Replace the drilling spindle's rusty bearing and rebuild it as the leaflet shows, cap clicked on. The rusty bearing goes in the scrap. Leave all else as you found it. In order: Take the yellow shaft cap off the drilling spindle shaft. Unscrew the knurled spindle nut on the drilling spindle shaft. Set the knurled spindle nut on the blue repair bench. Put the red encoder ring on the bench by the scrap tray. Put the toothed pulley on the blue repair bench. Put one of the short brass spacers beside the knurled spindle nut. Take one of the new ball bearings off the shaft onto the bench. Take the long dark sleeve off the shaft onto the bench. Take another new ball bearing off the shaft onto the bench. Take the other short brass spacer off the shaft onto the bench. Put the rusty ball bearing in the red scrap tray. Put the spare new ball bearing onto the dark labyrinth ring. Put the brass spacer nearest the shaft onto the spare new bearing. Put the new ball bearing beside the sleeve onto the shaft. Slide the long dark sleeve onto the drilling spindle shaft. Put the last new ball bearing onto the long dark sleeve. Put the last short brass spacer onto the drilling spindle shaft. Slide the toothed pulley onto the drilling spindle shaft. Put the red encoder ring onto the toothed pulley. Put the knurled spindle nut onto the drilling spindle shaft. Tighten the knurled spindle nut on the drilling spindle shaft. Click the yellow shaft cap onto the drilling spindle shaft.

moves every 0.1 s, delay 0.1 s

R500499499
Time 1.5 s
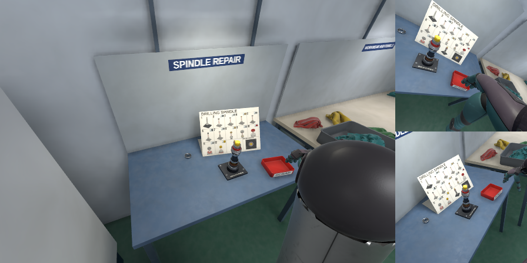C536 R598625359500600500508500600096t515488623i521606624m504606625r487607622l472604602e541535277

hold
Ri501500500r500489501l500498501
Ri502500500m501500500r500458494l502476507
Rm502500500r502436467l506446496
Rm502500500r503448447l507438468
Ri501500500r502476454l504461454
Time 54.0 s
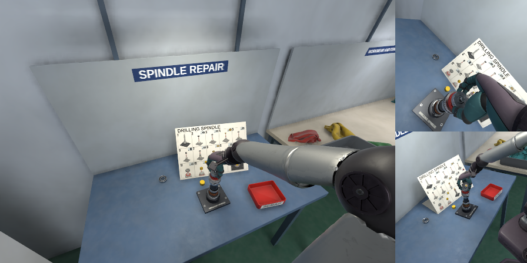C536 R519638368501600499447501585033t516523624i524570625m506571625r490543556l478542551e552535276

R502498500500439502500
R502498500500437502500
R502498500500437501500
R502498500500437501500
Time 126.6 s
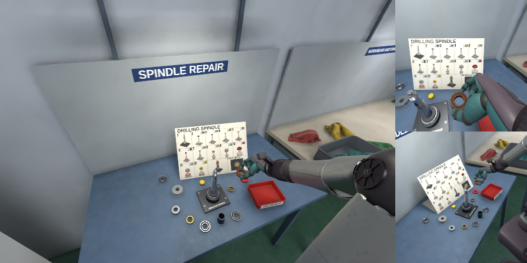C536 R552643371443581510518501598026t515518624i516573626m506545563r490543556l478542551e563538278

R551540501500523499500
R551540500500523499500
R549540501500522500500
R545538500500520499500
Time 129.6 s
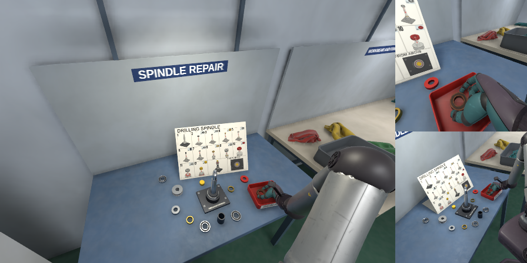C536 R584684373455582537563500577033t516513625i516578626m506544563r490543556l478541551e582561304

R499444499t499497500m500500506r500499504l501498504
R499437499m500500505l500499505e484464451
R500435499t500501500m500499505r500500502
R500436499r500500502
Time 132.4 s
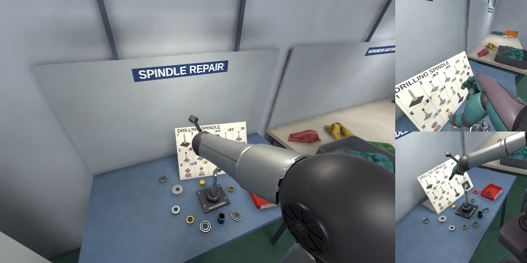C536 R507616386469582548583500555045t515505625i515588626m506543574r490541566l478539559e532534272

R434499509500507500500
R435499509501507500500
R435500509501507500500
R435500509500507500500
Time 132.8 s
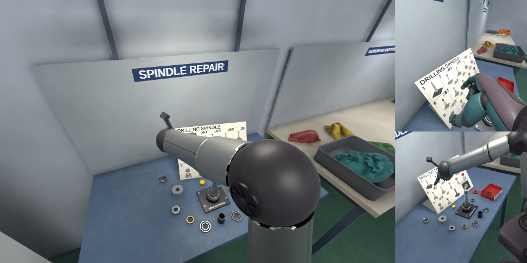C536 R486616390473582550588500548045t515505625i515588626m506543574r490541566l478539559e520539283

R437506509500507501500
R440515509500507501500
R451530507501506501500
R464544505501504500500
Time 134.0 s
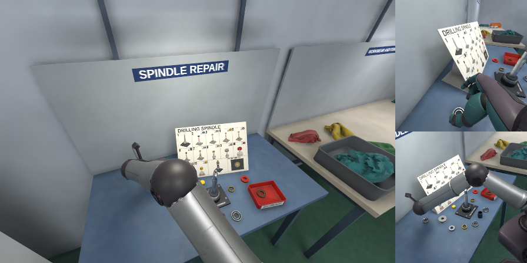C536 R450661395480582554593500536045t515505625i515588626m506543574r490541566l478539559e487570304

R502549499
R501537498
R501523499
hold
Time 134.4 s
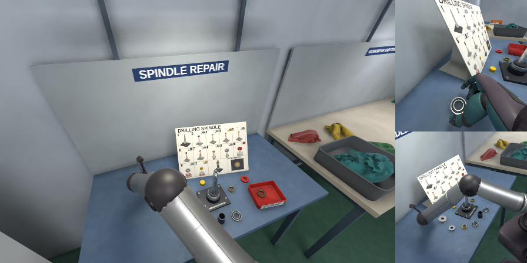C536 R450680395480582554593500536045t515505625i515588626m506543574r490541566l478539559e481581307

R501502499
hold
hold
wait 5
R501503500t500504500i500496500
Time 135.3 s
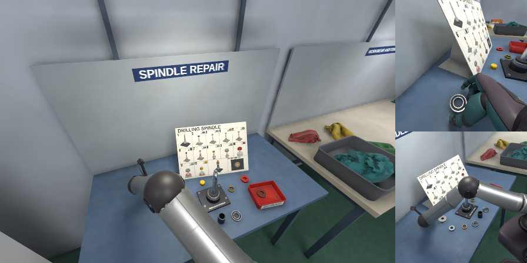C536 R450682395480582554593500536045t515505625i515588626m506543574r490541566l478539559e480583307

R501507501499500501500
R501509501i500496500e501508507
R501509500t500503500i500496500e501508506
Rt500503500i500496500
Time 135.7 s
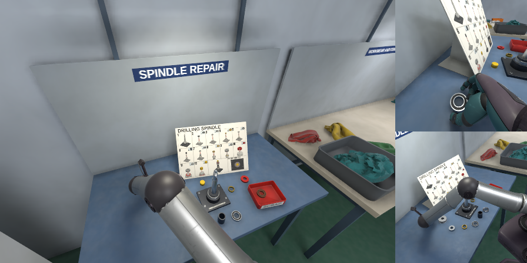C536 R450685396479582553593501536039t515509625i515584626m506543574r490541566l478539559e481585308

Rt500503500i500496500
R501501499500500500500t500503500i500495500
Rt500503500
Rt500504500i500495500
Rt499504500i500495500
Rt499504500i500495500
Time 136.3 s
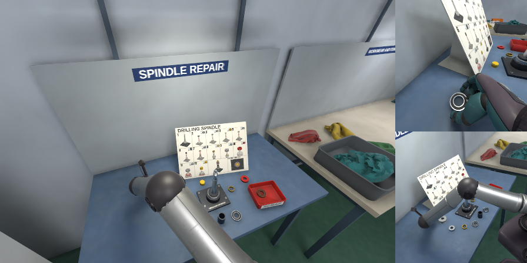C536 R450686396479582554593500536034t516513625i515580626m506543574r490541566l478539559e481585309

Rt499504500i500495500
Rt499504500i499494500
Rt499505500i499494500
Ri499494500
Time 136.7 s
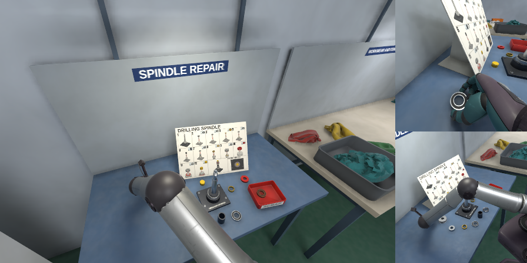C536 R450686396479582554593500536029t516515625i515576626m506543574r490541566l478539559e481585309

Rt499503499i500495499
Rt500509498i501489497m500500498r500500499l501500499
R500500498t501516497i502483496m500500497r500500497l501501497
R500491498t501519497i502482496m500500497
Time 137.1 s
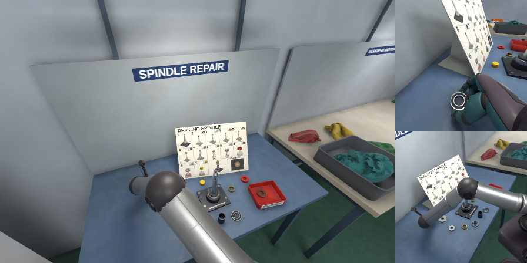C536 R450686396480582554593500536027t516516624i515574626m506543574r490541565l478539559e481585309

R501479499m500500497r500500497
R501462499m500500497r500500497l500500498
R502449499m500500497l500500498
R501440499m500500497r500500497l500501498
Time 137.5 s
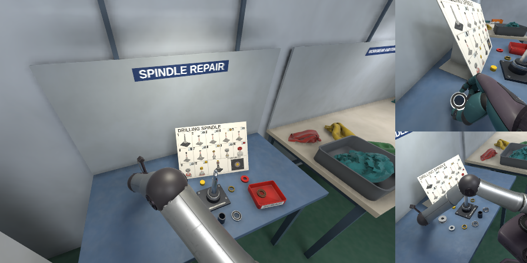C536 R450677396479582553593501536025t516518624i515573625m506543569r490541561l479540556e482581308

R501436499m500500497r500500497l501501498
R501436499e519469491
R501435499m500500497r500501498l500501498e519472491
R501435500e518475491
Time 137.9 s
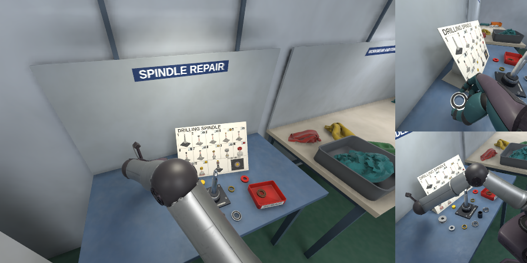C536 R450658396479582553593501536025t516518625i515573625m506543566r490541558l479541553e488569303

R501435499e517477489
R504435498500498500500m500501498r499501499l500501499e518476488
R508438496500496500500e522474486
R516448493500492500500
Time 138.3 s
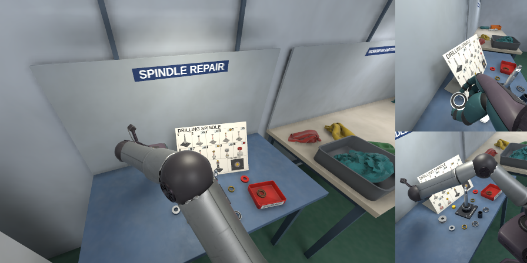C536 R451632396478582553593501537026t516518625i515573625m506544563r490542557l478542552e495559299

R523460491500487500500m500501500r500501499
R531474489500482500500
R536486487500480500500
R538494485500478500500
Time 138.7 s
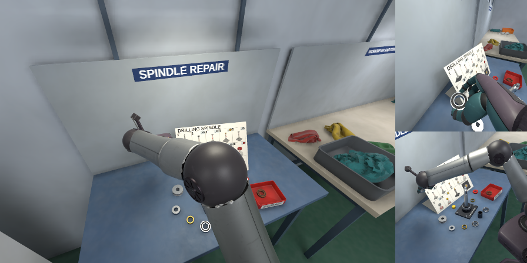C536 R459619393470582548585501552026t516518625i515573625m506545563r490543556l478542551e507548292

R538498485500478500500
R538499484500477500500
R538499485500477500500
R539499485500477500500
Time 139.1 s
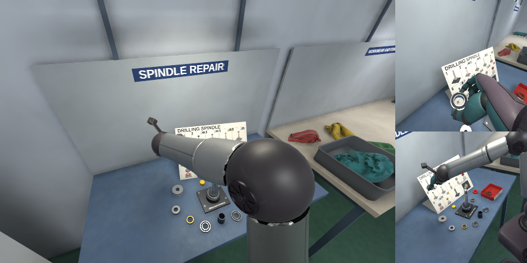C536 R470619388459582540570500571026t516518625i515573625m506545563r490543556l478542551e522539283

R538499486500478501500
R535499487500480501500
R531498488500482500500
R527498490500484500500
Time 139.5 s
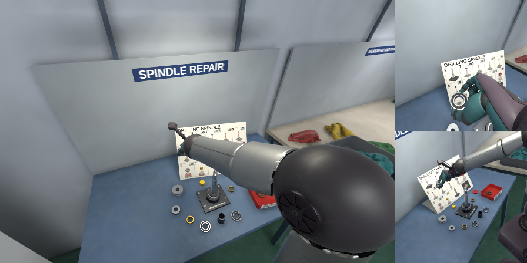C536 R484619382449582525546501589026t516518625i515573625m506545563r490543556l478542551e533535275

R524498491500485500500
R522499492500487500500
R522499493501487500500e527501498
R522500492501487500500
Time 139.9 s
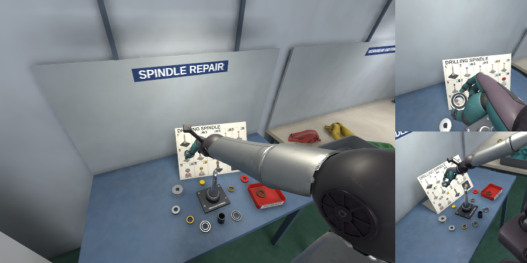C536 R492618379445582516529501596026t516518625i515573625m506545563r490543556l478542551e543534273

R522499492500487500500
R523498492500486500500e536505501
R525498491500485500500e539507501
R529498489501482500500e548512501
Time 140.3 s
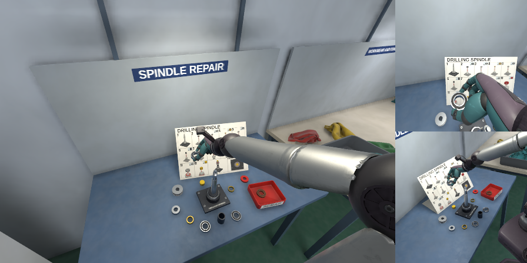C536 R498619377444582508516501599026t516518625i515573625m506545563r490543556l478542551e554535272

R533498488500479501500e556517502
R537498487501478501500
R536500487501478501500
R531504488500480500500
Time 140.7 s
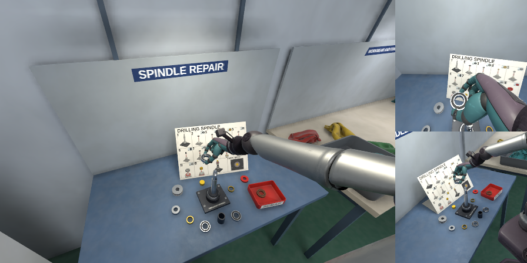C536 R511618372443582493488500599026t516518625i515573625m506545563r490543556l478542551e572540273

R525509490500484500500
R516518493500489500500
R510524496500494500500
R504525497
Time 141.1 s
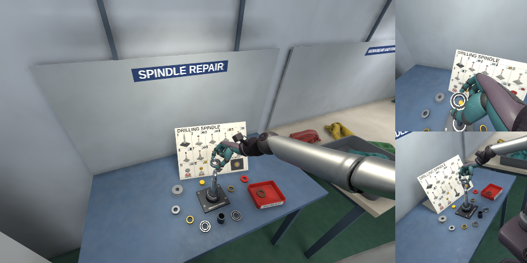C536 R519623368445582483470500596026t516518625i515573625m506545563r490543556l478542551e585548275

R501521498
hold
R500505499
hold
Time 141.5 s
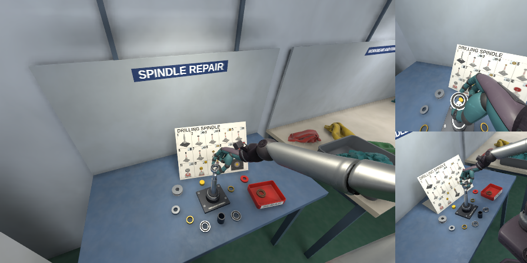C536 R520630368446582482469500595026t516518625i515573625m506545563r490543556l478542551e590551278

hold
R500499499
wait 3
R499499499
hold
hold
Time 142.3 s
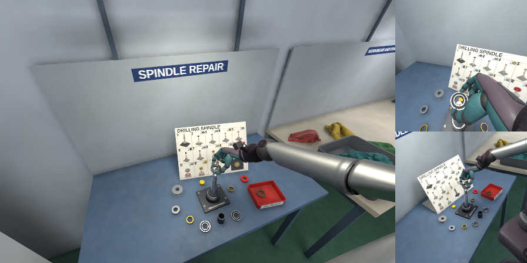C536 R520630368446582482469500595026t516518625i515573625m506545563r490543556l478542551e589551278

hold
R500510498
R500521498
R500533498
R500539499
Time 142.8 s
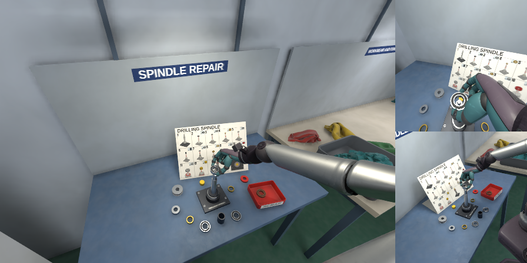C536 R519633368446582482469500595026t516518625i515573625m506545563r490543556l478542551e591553280

R500543498
R500544499
R500544498
R500544499500500500500
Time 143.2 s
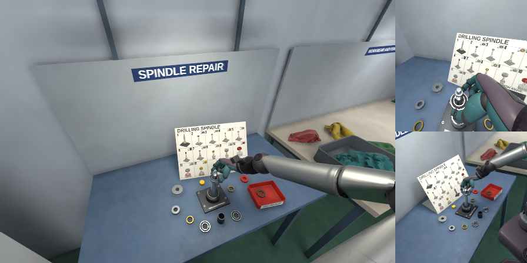C536 R519648368445582482469500595026t516518625i515573625m506545563r490543556l478542551e596561287

R500543499
R500542499
R500535499
R500526499
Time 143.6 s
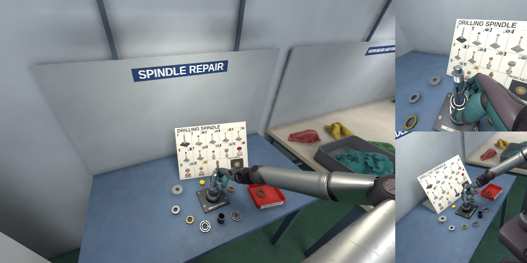C536 R519662368445582482469501595026t516518625i515573625m506545563r490543556l478542551e601572295

R500515499
hold
hold
hold
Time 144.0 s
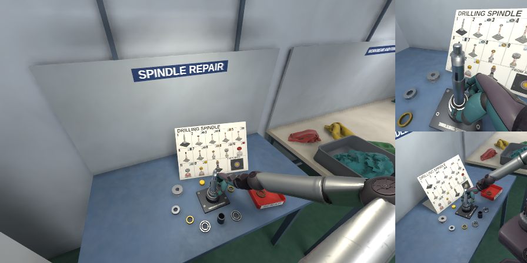C536 R519671368445582482469500595026t516518625i515573625m506545563r490543556l478542551e603577298

Rt500509499i501491499
R500500498500501500500t499500500i499500500
Rt500498500i500502500
R500499499t500496500i500504500
R505495501t500492500i501509500m500499503r500499502l500499501
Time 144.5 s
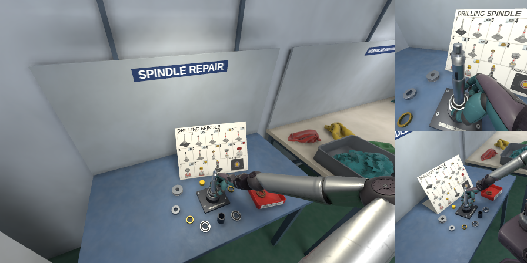C536 R519671368445582482470500595029t516516625i515575626m506545563r490543556l478542551e603577298

R511491503t499493500i500509500m500499506r500499504l501497503
R524491507t499496500i500506500m500498507l500499503
R535496511500502500500t499500500i499501500m500499507r500499506l501498505
R544507518500506500500m500500505l500499504
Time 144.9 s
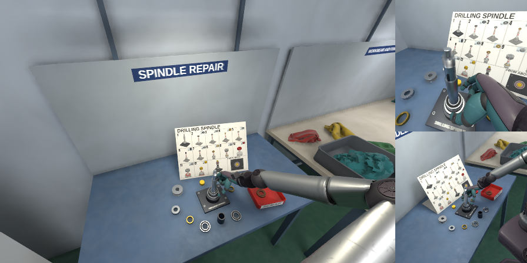C536 R525669370445582482470500595039t515509625i515584626m506543569r490542560l478540554e604576296

R546518521500510500500r500499505l500499504
R542526521500513500500m500501502r500499503l500500502
R535528519500513500500m500500501r500500502l501500502
R524526514500510500500r500500501
